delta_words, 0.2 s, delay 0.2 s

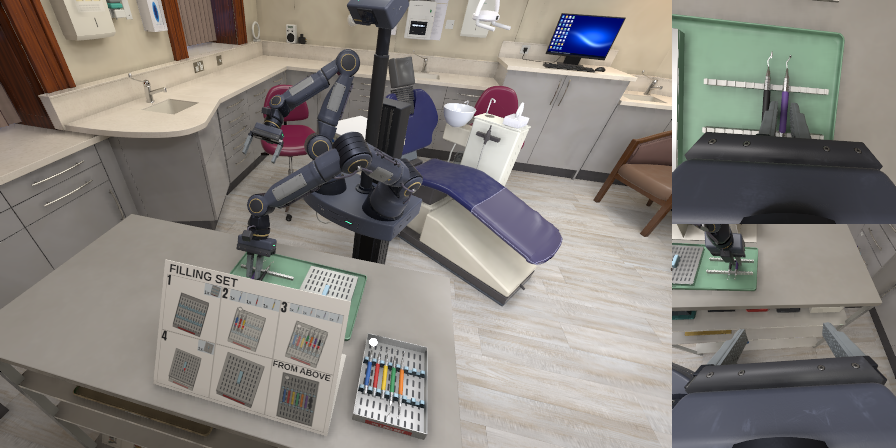R -273 525 1128, -29 64 -71, -95 -15 26, 110. L -226 727 694, -12 90 -42, -96 0 27, 17. Base. Camera 758, 3 60 80, 100 -5 0

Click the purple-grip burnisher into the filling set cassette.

R right 0 tipaway 0 L left 1 down 1 tipaway 0 close 17 B500500500
